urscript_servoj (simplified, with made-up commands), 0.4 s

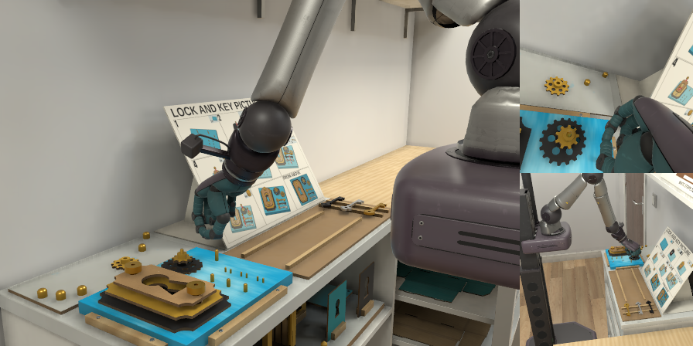R joints 29 51 27 120 35 -33 -27, 516 -37 54, 6 13 -99, 90 -44 0, 0, tips 18 40 107, 20 51 108, 7 44 69, -10 41 61, -22 40 55. Torso joints 791. Base. Camera 7 582 346, 53 -82 -22, -84 -55 0
servoj([0.4996, 0.8847, 0.4652, 2.0992, 0.6188, -0.5766, -0.4732])
rq_move(255)
set_thumb([0.018, 0.040, 0.107])
set_index([0.020, 0.051, 0.108])
set_middle([0.007, 0.044, 0.069])
set_ring([-0.010, 0.041, 0.061])
set_little([-0.022, 0.040, 0.055])
set_torso([0.791])
set_base([0.000, 0.000, 0.0000])

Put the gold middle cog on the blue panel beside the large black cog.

servoj([0.2699, 0.9261, 0.3737, 1.8644, 0.9050, -0.4782, -0.6236])
rq_move(227)
set_thumb([0.018, 0.029, 0.107])
set_index([0.017, 0.066, 0.108])
set_middle([0.007, 0.043, 0.073])
set_ring([-0.010, 0.039, 0.065])
set_little([-0.021, 0.039, 0.059])
set_base([0.000, 0.000, 0.0001])
